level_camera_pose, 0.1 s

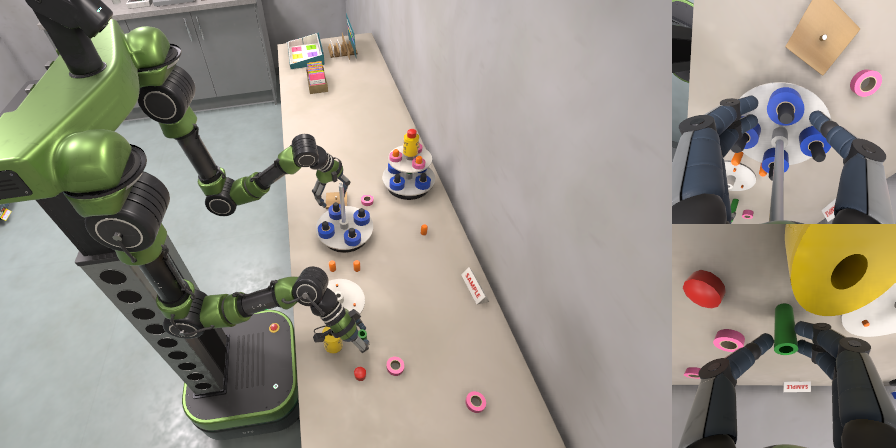R -4 991 507, 39 91 16, -39 0 92, 23, tips 0 -20 145, 12 20 147, -12 20 147. L -81 929 987, 0 100 -1, 89 0 45, 57, tips 0 37 145, 12 -36 147, -12 -37 147. Base. Camera 1044, -5 73 68, 100 7 0
R499748377539591516461500592023t500500500i500500500m500500500 L480732497500600499589500545057t500500500i500500500m500500500 B500500500

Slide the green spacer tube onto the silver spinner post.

R499748377539591516461500592019t500503500i500498500m500498500 L474725502500600500582500557048t500495500i500505500m500506500
